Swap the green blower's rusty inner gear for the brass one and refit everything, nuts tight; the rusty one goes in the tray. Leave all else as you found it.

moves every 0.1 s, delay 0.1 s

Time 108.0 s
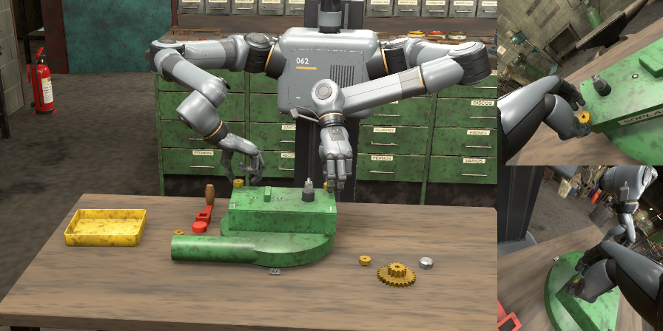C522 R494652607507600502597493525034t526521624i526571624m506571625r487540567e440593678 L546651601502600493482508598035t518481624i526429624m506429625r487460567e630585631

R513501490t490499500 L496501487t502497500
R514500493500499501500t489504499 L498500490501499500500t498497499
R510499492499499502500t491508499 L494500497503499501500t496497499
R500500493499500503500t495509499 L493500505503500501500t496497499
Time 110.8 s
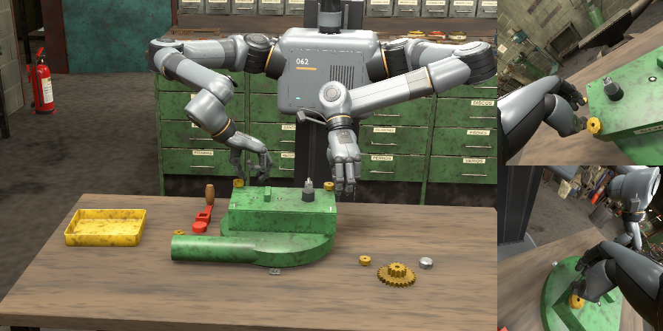C522 R498652612507600502596492526022t521533622i526571624m506571625r487540567e438591680 L552652597501600493480508598022t514468622i526429624m506429625r487460567e636585633

R488501493t497490502 L493501511t501511502
R491500489t494487502 L489501508t502511502
R493500485t492484503 L485501504t504509502e488499495
R498501483t490482502 L486501497500500500500t505505501e488497496
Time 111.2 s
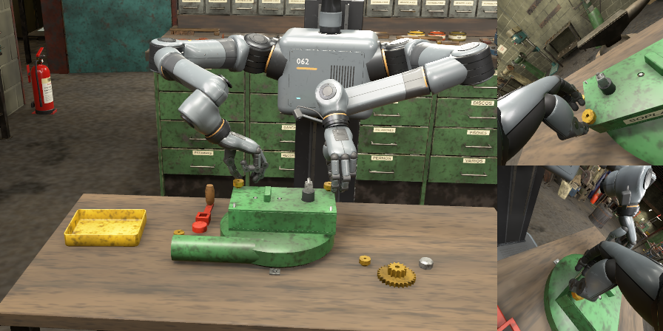C522 R494652610507600503596492525023t526532622i526571624m506571625r487540567e439592679 L548651601501600493481508598035t514481624i526429624m506429625r487460567e632585631

R504501482t488481502 L490502492t504501500
R512501487t487491500 L495502489t502497500
R515499493t493499499 L499500488t500495499
R509498493499499502500t500505500 L503498489t499492499
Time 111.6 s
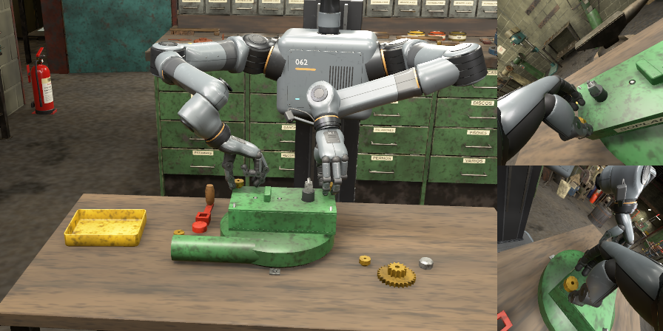C522 R498652605507600503596492525041t512513624i526571624m506571625r487540567e442593675 L545652597501600493481507598040t518485624i526429624m506429625r487460567e629585630

R500500491499500503500t504508500 L506499488t498490499
R491501494499500503500t505507500 L511500487t497488499
R486501501 L516500490t496487498
R487500510499500502500 L519500499t493488498
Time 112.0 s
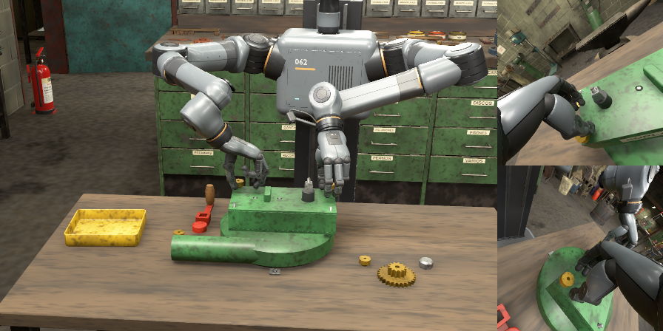C522 R494653603504600501597496526034t516521624i526571624m506571625r487540567e442593675 L546652593501600493481507598032t524478624i526429624m506429625r487460567e631585631

R491500515499500503500t501501500e491492514 L519501508t490492498
R496499511 L512501514t492500500
R499499504500500501500 L504501515t494505501
L500501516502500500500t497507501
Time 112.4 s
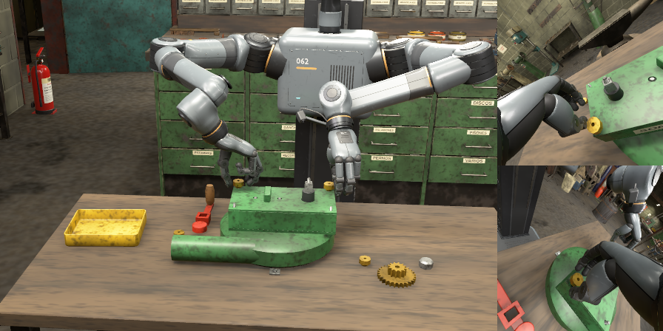C522 R492652607501600500597499526033t517522624i526571624m506571625r487540567e440591678 L552652597501600493481507598023t513468622i526429624m506429625r487460567e636584633

L498502517504500500500t499508501
R499500501 L490501513504500500500t501507501
L483501508504500501500t504504501e485499494
L487500503503500501500
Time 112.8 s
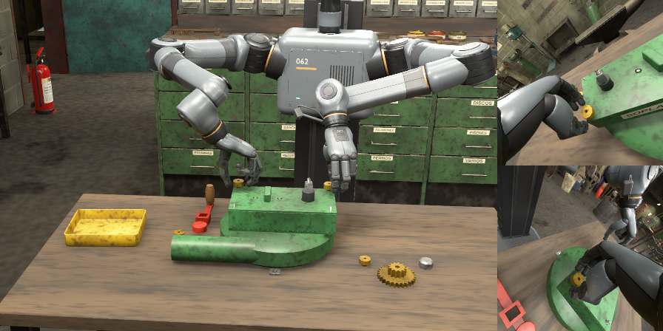C522 R491653607501600500597499526033t517522624i526571624m506571625r487540567e440591678 L548652603500600498481502598031t514477623i526429624m506429625r487460567e633585632

hold
hold
L502500500t501500500
R501500500m500499500 L501500500500501500500t501499500i500501500
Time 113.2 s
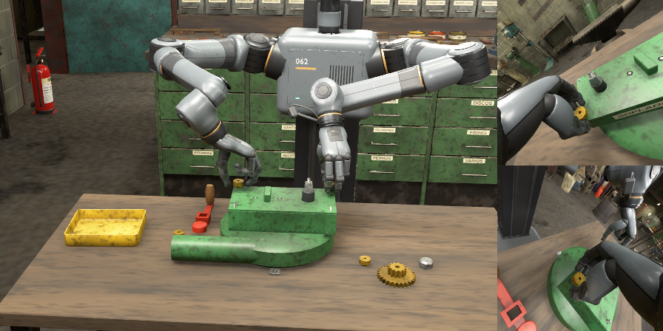C522 R491653607501600500597499526033t517522624i526571624m506571625r487540567e440591678 L547652603500600499481500598032t516477623i526429624m506429625r487460567e632584631

R500500499500503500500t500505499i500498500m500497499r500500499 L501500500500503500500
R500500499500507500500t500502500i500499500m500499500r500500501 L501500500500506500500
R501500500500513500500t500506499i500498500m500497499r500500499 L502500500500512500500
R501500501500520500500t500499500i500500501m500501500r500500501 L502500500500521500500
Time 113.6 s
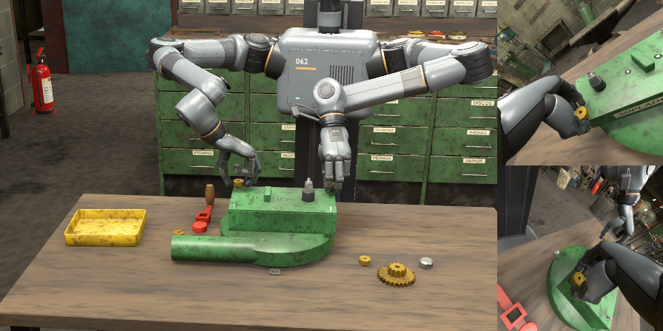C522 R491653606501600501599499515028t517525623i526570624m506569624r487540567e438590680 L547652603500600500491500600031t517477623i526430624m506429625r487460567e635584632

R500500501500535501500i500500501 L501500500500536500500e529497515
R500500501500548501500i500501500 L501499500500548500500
R501499501499548500500i500500499e489480535 L501499501500547500500
R501499501499542500500 L501499501500542501500
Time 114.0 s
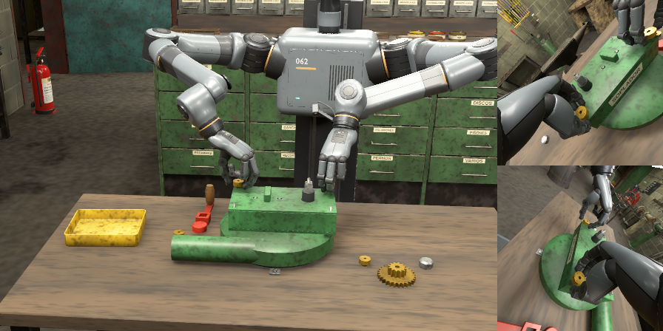C522 R491653607499600501589501455030t517524623i526570625m506570624r487540567e433584693 L548653603501600500550500587031t517477623i526430624m506429625r487460567e648583640

R500499500499538500500r500500499 L501500499500539501500e513486513
R500500500499536499500 L500500498500536501500
R501500500499533499500e498494511 L500499499500533501500
R502500501500532500500 L501499500500532500500
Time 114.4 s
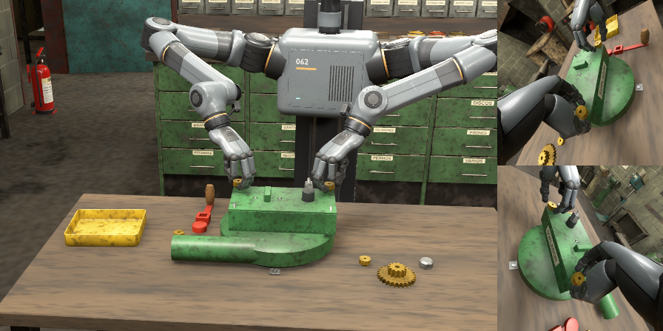C522 R491653607500600501554501416030t517524623i526570624m506570624r487540566e432581700 L548653603500600500588500547031t517477623i526430624m506429625r487460567e651578644

R502499500500533500500 L501500499500532500500
R501500499499534500500 L499500499500533500500e495512492
R500499499499534500500 L499500500500534499500e495529488
R500500499500535500500 L500500500500536499500e493540486
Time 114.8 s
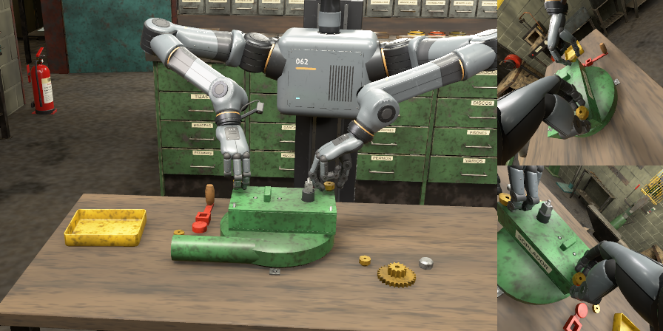C522 R491653607500600501506501400030t517524623i526570624m506570624r487540566e432583698 L548653603501600500600499500031t517477623i526430624m506429625r487460567e648582641

R501500499500544500500 L501500500500544500500
R501500499500553500500e515504460 L501501500501553500500
R500500499500557500500 L499500499501557500500
R499500499500557501500 L499500499500558500500
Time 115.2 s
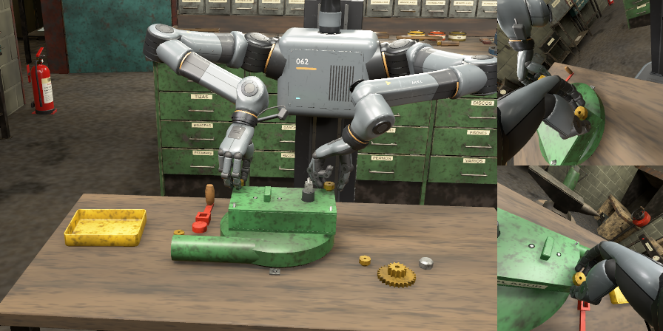C522 R492653607501600501437501422030t517524623i526570624m506570624r487540566e437585683 L548653603500600500574501432031t517477623i526430624m506429625r487460567e636595632

R500500499500557501500e530505454 L499500499499558499500e448506483
R501500500501552501500 L500500500499552499500e452496488
R501499501501531501500 L500500500500531499500
R501499501501510500500
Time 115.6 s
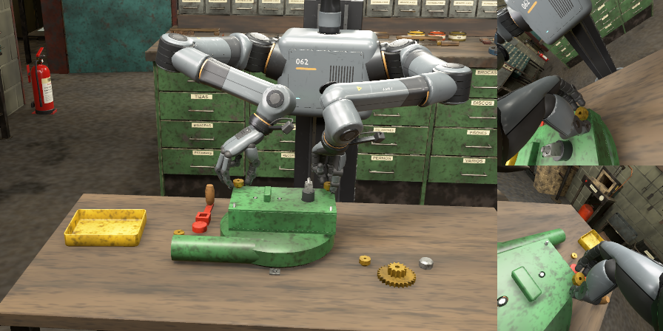C522 R492653606500600500402500480030t517524623i526570624m506570624r487540566e448587669 L547653603499600501513502401031t517477623i526430624m506429625r487460567e619596627

hold
L501499501499500499500
L500500500
R500501500
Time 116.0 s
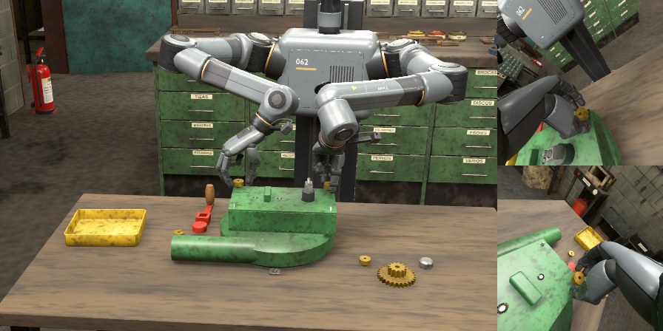C522 R492653606501600501402501481030t517524623i526570624m506570624r487540566e448587668 L548652603500600501512501401031t517477623i526430624m506429625r487460567e618596627

hold
R500501500
L500501500
hold
R499500500
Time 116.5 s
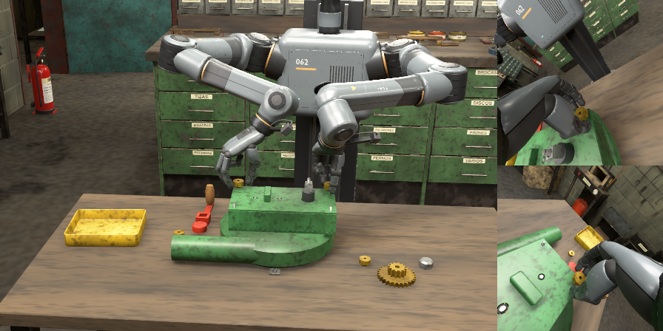C522 R492653606501600501402501481030t517524623i526570624m506570624r487540566e448588668 L548653603500600501512501401031t517477623i526430624m506429625r487460567e618596627

hold
Ri500501500 Li500499500m500501500
Rt500505500i500495500m500494500 L500500500500499500500t500494500i500505500m500506500
R500500500500498500500t500510500i499490500m500490500 L500499500499498500500t500490500i499510500m500510500
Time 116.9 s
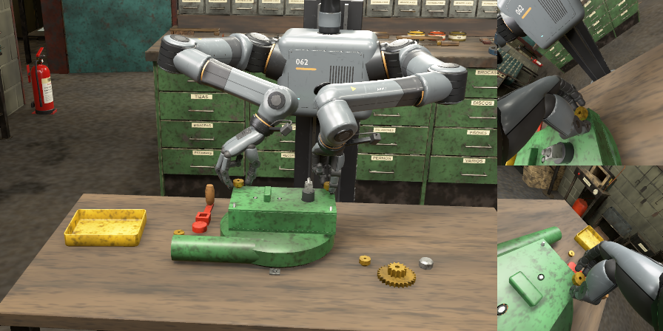C522 R492653606501600501402501481028t517525623i526570624m506569624r487540566e448588668 L548653603500600501512501401028t517475623i526431624m506431625r487460567e618596627

R500500500500496500500t501509499i500496500m500496499r500500499 L500499500499497500500t501490498i500504499m500504498r500500499
R500500501500496500500t500501500m500499500r500500501 L500499500500496500500t502479493i499509497m500509495r500500497
R500500501500493500500t502515495i499493498m500493497r500500499 L500500500500492500500t504467485i499515494m500515492
R499500501500487500500t503528489i499485495m500486494r500500497 L499499501500487500500t504467485i499516495m500516493r500500497
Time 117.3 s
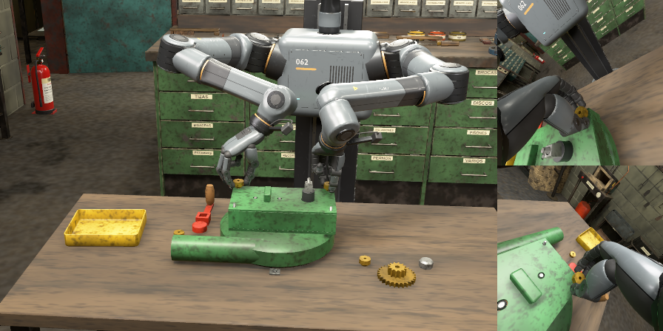C522 R492653606501600501404501474020t517529623i525566625m506565624r487540566e447587670 L548653602500600500520500402018t517469623i525435624m506434624r487460564e620596627

R499499501499475500500t504535484i499482493m500483492 L499498502500475500500t504467485i499518494m500518493r500500497
R499499501499460500500r500500497e479493530 L499498502500460500500r500500497e535492508
R499499501500450500500t503534484i499482493m500483492r500500497 L499498502500450500500r500500497
R499499501500447500500i499482494 L499499501500447500500t506467484r500500497
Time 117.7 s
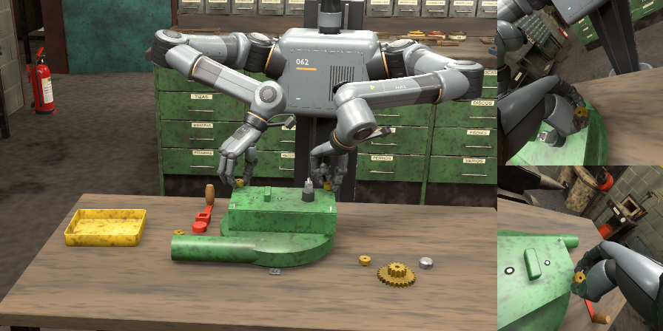C522 R492653607500600501431501427017t518531623i525564624m506563624r487540562e439585681 L548653603501600500568499427017t515469623i525436624m506435624r487460561e633593631

R499499501500448499500r500500497 L499499500500448500500e541483521
R498499500500448499500r500500497 L499499500499449500500r500499498
R498499500499452499500e491491532 L499500500499453501500e524474519
R499499500499459499500 L500499500500459501500
